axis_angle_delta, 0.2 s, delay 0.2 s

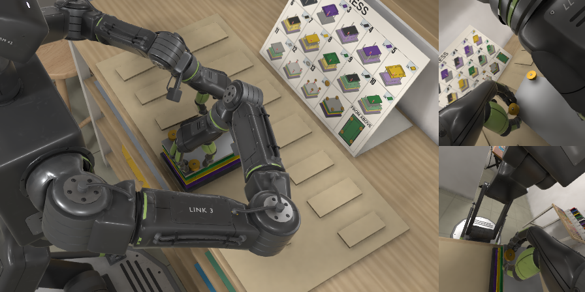R 335 -48 92, 0 0 -100, -90 43 0, 30, tips 15 24 125, 23 70 126, 6 70 125, -10 40 66, -21 39 59. L 450 52 91, 0 0 -100, -85 52 0, 30, tips 16 -24 124, 23 -69 125, 6 -69 125, -10 -40 66, -21 -39 59. Base. Camera 3 -709 1191, 30 50 -81, 85 -52 0

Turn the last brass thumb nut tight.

right position: -0.2 0.0 0.0; rotation: 0.12 0.30 -0.95 1.9; gripper: 1.7; thumb: 0.0 0.9 -0.1; index: 0.0 -0.3 -0.1; middle: 0.0 -0.8 0.0; ring: 0.0 0.0 0.0; little: 0.0 -0.1 0.1
left position: -0.1 -0.1 0.1; rotation: 0.11 0.26 -0.96 1.9; gripper: 2.1; thumb: -0.1 -0.5 0.0; index: 0.1 0.3 0.0; middle: 0.0 0.7 0.0; ring: 0.0 0.0 0.0; little: 0.0 0.1 0.1
